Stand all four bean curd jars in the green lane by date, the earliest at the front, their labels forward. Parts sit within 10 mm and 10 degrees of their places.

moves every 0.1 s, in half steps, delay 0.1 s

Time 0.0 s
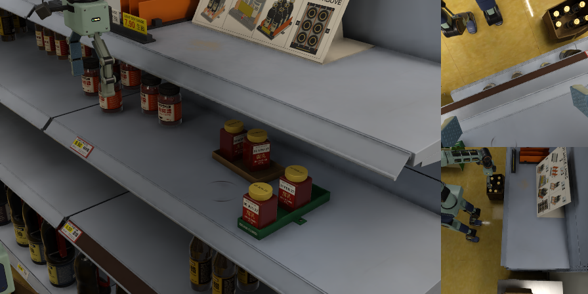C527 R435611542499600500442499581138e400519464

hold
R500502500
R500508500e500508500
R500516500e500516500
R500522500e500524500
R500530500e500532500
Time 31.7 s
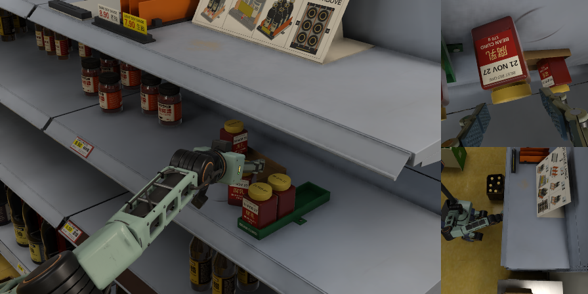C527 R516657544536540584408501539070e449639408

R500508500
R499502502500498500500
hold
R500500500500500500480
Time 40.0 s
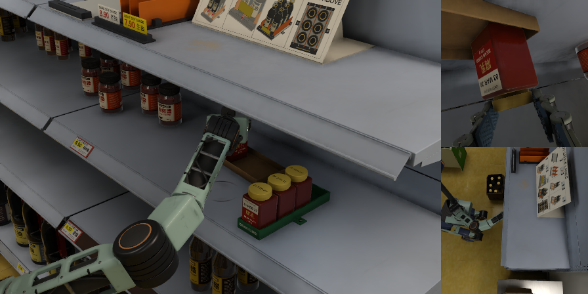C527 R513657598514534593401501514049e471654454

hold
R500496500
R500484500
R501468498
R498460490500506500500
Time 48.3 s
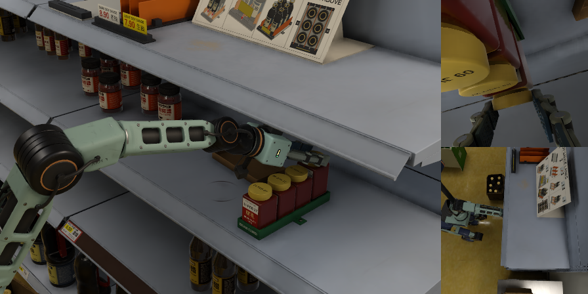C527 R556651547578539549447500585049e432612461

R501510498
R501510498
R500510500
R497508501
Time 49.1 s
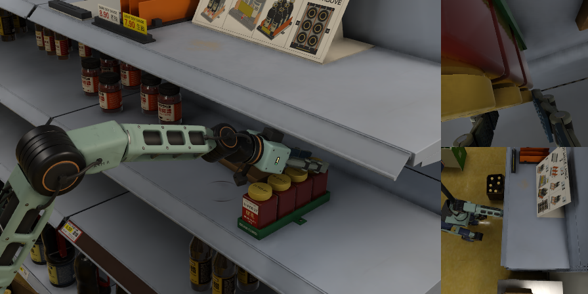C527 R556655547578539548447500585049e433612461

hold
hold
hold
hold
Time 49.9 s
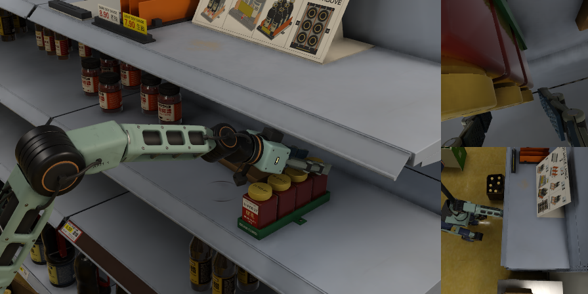C527 R556655547578539548447500585068e433612460

R456476463499498502500e468480447
R442472454499496502500e459478433
R438474450499494502500e453480432
R439482452498492504500
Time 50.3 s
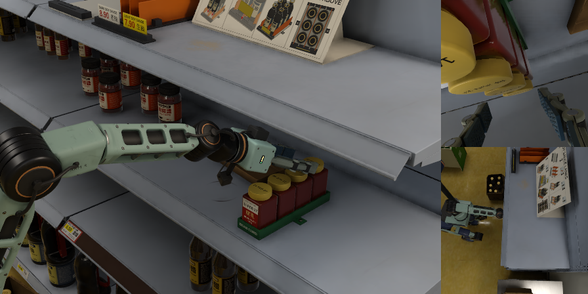C527 R545650538577540549446500584068e426608450

R440486455498492504500
R440486455498494504500
R438488459496492503500
R433488454496492505518e472514411
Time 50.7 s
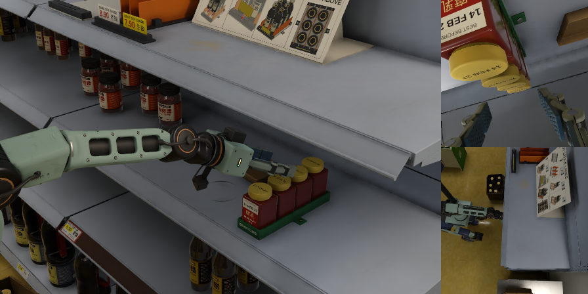C527 R533648529574542552443501582068e415605437

R425486444497490505500
R419480438497490505535
R416480439497490505500
R414480440496488505533
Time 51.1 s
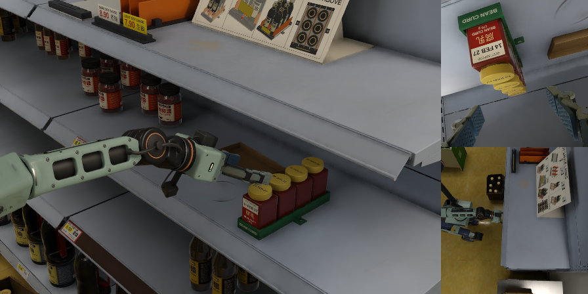C527 R515646516569547555437501578095e407609416

R419482443496488503500e478558400
R433484454498490504524
R454488466498494504500
R473494482498496504500
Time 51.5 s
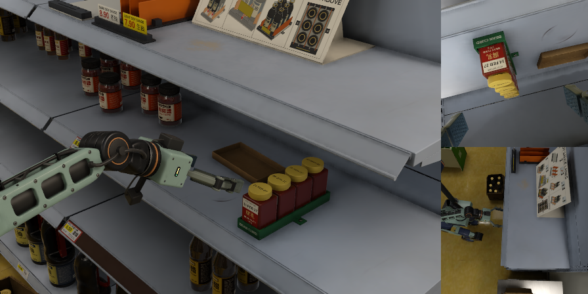C527 R499643505564549559432501573132e400620396

R488498492
hold
hold
hold
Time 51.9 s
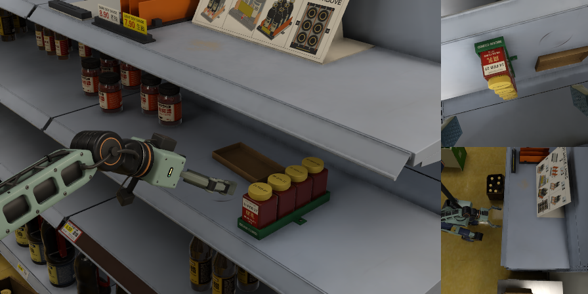C527 R497642503563550559431501572138e399622393

hold
hold
hold
hold
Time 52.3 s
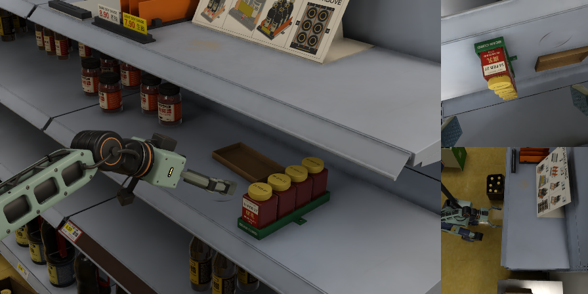C527 R497642503563550559431501572138e399623393

hold
hold
hold
hold
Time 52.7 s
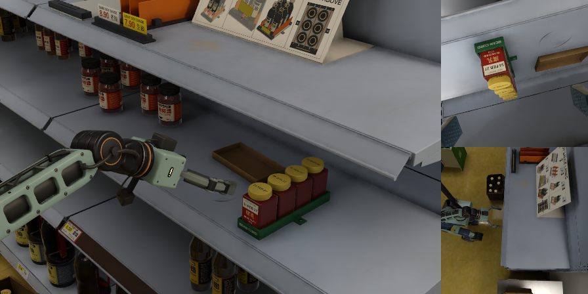C527 R497642503563550559431501572138e399623393

done
